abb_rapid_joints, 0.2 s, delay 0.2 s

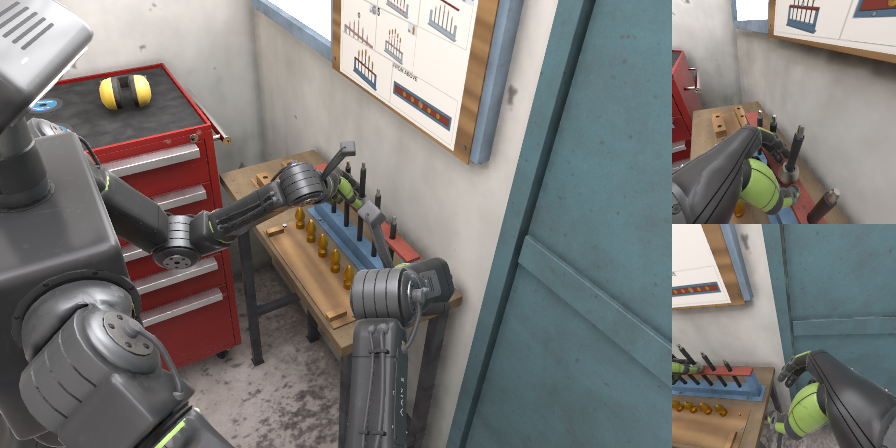R joints 39 52 -31 127 53 -68 80, 476 -137 239, 12 67 -74, 98 -18 0, 40, tips 15 19 124, 24 75 125, 6 74 125, -10 40 66, -22 39 60. L joints 31 9 -28 103 -25 -96 108, 593 183 152, 67 -16 -72, -24 -97 -1, 39, tips 15 -21 124, 24 -73 126, 6 -75 125, -10 -40 62, -22 -40 56. Torso joints 430. Base. Camera 78 -614 818, 39 69 -61, 87 -49 1
T_ROB_R: MoveAbsJ [39.4,52.1,-31.4,127.2,52.9,-67.7,80.0], vmax, fine, tool0;
T_ROB_R: g_MoveTo 40.3;
T_ROB_R: Set_thumb [15.5,18.9,124.2];
T_ROB_R: Set_index [23.9,74.5,124.9];
T_ROB_R: Set_middle [6.3,74.0,124.8];
T_ROB_R: Set_ring [-9.7,40.2,66.1];
T_ROB_R: Set_little [-21.6,38.6,59.8];
T_ROB_L: MoveAbsJ [31.2,8.8,-27.8,103.1,-24.8,-95.7,107.9], vmax, fine, tool0;
T_ROB_L: g_MoveTo 38.7;
T_ROB_L: Set_thumb [14.9,-20.6,124.3];
T_ROB_L: Set_index [24.0,-73.5,125.6];
T_ROB_L: Set_middle [6.2,-75.3,125.0];
T_ROB_L: Set_ring [-9.8,-40.0,62.0];
T_ROB_L: Set_little [-22.0,-39.7,55.5];
Set_torso [429.6];
Set_base [0.0,0.0,0.0];

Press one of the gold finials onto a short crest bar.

T_ROB_R: g_MoveTo 41.0;
T_ROB_R: Set_thumb [15.6,18.8,124.3];
T_ROB_R: Set_index [23.9,74.6,124.9];
T_ROB_R: Set_middle [6.3,74.0,124.7];
T_ROB_R: Set_ring [-9.7,40.2,66.2];
T_ROB_R: Set_little [-21.4,38.6,59.9];
T_ROB_L: MoveAbsJ [25.5,13.6,-25.0,116.4,-20.5,-98.5,102.2], vmax, fine, tool0;
T_ROB_L: g_MoveTo 37.6;
T_ROB_L: Set_thumb [14.9,-20.9,124.3];
T_ROB_L: Set_index [24.0,-73.5,125.7];
T_ROB_L: Set_middle [5.9,-74.5,125.4];
T_ROB_L: Set_ring [-9.9,-39.2,64.7];
T_ROB_L: Set_little [-21.0,-38.7,59.5];
Set_base [0.0,0.2,0.0];
